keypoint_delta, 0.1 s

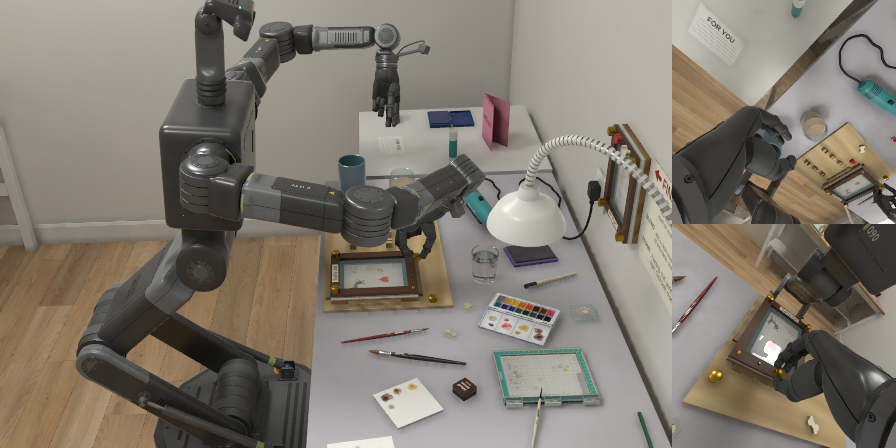R 126 1036 1524, 1 100 2, -100 1 8, 12, tips 15 32 124, 24 58 126, 6 59 125, -10 41 57, -22 41 52. L 98 916 2007, -12 47 -88, -6 -88 -46, 23, tips 15 -27 124, 24 -66 125, 6 -66 125, -10 -40 66, -21 -39 59. Base. Camera 1117, -3 53 85, 100 5 0

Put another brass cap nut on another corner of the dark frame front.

R489504453486499504512499486t501513496i498493497m500493497r500500500l500500500 L500500500500496497500504502t500500500m500500500l499500499 B500500500
